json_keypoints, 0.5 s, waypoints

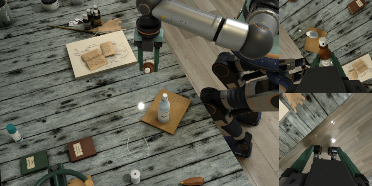R 446 29 924, 0 0 -100, 0 -100 0, 80. L 328 533 936, -3 6 -100, 94 34 -1, 35. Camera 59 1125 1633, 28 -55 -79, -90 -43 -2
{"right": {"points": [446.3, 29.4, 1044.3, 446.2, 79.3, 924.2, 446.3, -20.7, 924.3]}, "left": {"points": [330.9, 525.4, 1056.0, 353.4, 542.0, 936.1, 301.7, 523.6, 936.4]}}

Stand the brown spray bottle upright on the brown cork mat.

{"left": {"points": [309.1, 478.1, 1045.6, 314.3, 534.0, 936.6, 267.3, 517.2, 937.2]}}
